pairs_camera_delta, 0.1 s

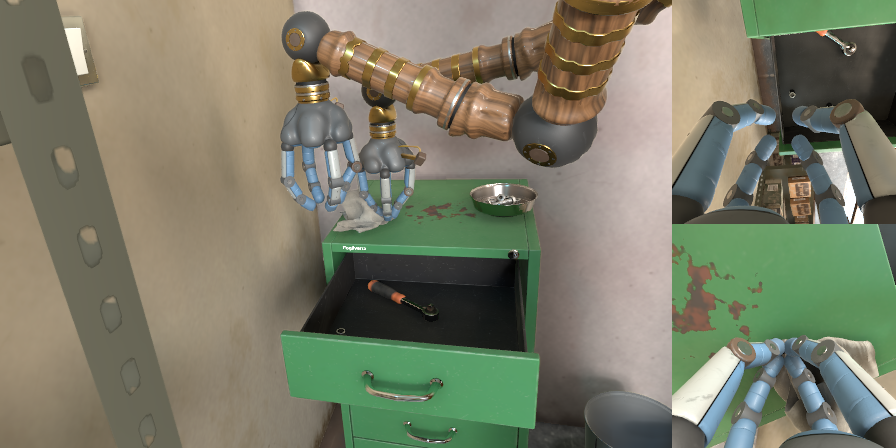R 123 -30 1176, 10 92 38, -99 5 13, 6, tips 0 -12 180, 12 1 181, 0 14 179, -13 0 179. L -22 -49 930, 10 92 37, 91 -23 34, 36, tips 0 28 179, 27 0 179, 0 -28 179, -28 0 179. Camera 1297, -10 -92 -38

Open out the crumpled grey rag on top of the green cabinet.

R: position x=+2 y=+5 z=+1 rotation rx=-0.2 ry=+0.1 rz=-0.1 grip=-6 thumb thumb_x=+0 thumb_y=+19 thumb_z=-12 index index_x=-28 index_y=-1 index_z=-19 middle middle_x=+0 middle_y=-26 middle_z=-16 ring ring_x=+26 ring_y=+0 ring_z=-17 | L: position x=+0 y=+0 z=+0 grip=+1 index index_x=+0 index_y=+0 index_z=+0 middle middle_x=+0 middle_y=+0 middle_z=+0 ring ring_x=+0 ring_y=+0 ring_z=+0
